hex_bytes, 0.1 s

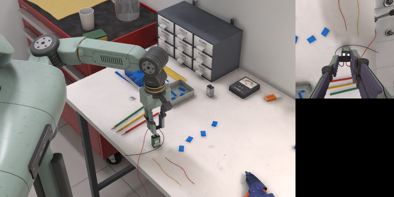R -7 964 1054, 1 100 0, -88 1 -48, 24. Camera 1061, -2 63 78, 100 4 0

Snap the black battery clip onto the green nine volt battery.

8047FF7F87F97EC803DE3
